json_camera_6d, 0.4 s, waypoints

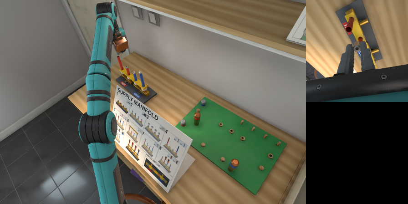R -191 -286 1024, 13 61 78, 86 -46 22, 14. Base. Camera 833, -13 -61 -78
{"arm": {"position": [-0.191, -0.286, 1.024], "rotation": [-0.497, -0.640, 0.586, 0.859, -0.461, 0.223], "gripper": 0.014}, "base": [0.000, 0.000, 0.000]}

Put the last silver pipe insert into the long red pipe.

{"arm": {"position": [-0.214, -0.299, 1.035], "rotation": [-0.606, -0.574, 0.551, 0.786, -0.541, 0.300], "gripper": 0.008}, "base": [0.000, 0.000, 0.000]}
